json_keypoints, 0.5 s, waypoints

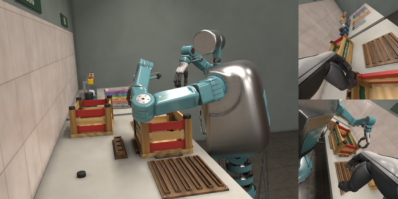R 340 -205 1071, 0 0 -100, 29 96 0, 48, tips 15 15 124, 21 78 125, 4 78 125. L 487 140 1025, 0 0 -100, -88 47 0, 33, tips 15 -22 124, 21 -69 125, 4 -71 125. Base. Camera -135 1479 1338, 37 -91 -19, -93 -37 -5
{"right": {"points": [340.4, -205.3, 1191.5, 330.3, -238.1, 1071.5, 350.0, -172.6, 1071.4], "thumb": [14.9, 15.0, 124.3], "index": [21.1, 78.4, 125.4], "middle": [3.9, 78.3, 125.5]}, "left": {"points": [487.7, 140.8, 1145.4, 464.1, 152.5, 1025.4, 510.5, 128.0, 1025.4], "thumb": [14.8, -22.4, 124.5], "index": [21.2, -69.1, 125.2], "middle": [4.1, -70.8, 125.3]}, "base": [0.0, 0.0, 0.000]}

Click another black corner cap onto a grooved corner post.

{"right": {"points": [340.7, -205.0, 1190.8, 330.9, -237.7, 1070.8, 350.3, -172.2, 1070.9], "thumb": [14.9, 15.5, 124.2], "index": [21.1, 78.1, 125.2], "middle": [4.0, 77.8, 125.3]}, "left": {"points": [487.0, 140.2, 1162.1, 473.5, 147.4, 1042.1, 501.0, 133.2, 1042.2], "thumb": [14.7, -34.7, 124.5], "index": [21.3, -58.9, 125.3], "middle": [4.1, -60.5, 125.3]}, "base": [-0.1, 0.0, 0.000]}
